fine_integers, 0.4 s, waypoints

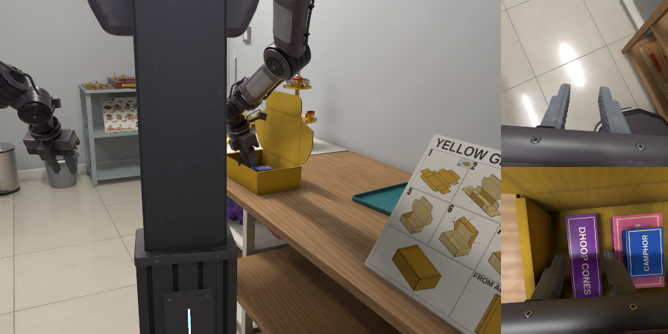R 588 -267 34, 10 -33 -94, -96 -29 0, 44. L 363 270 114, 51 -14 -85, -26 -97 0, 32. Base. Camera -820 46 456, 94 -21 -28, -21 -98 2
58833,-26676,3424,23352,-17283,4089,4388,36327,27041,11420,29282,-3917,8379,3211,0,0,0

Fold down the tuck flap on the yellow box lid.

57441,-26138,10594,24051,-16415,4441,4388,36154,27247,11528,29287,-3922,8399,3211,4,0,-2
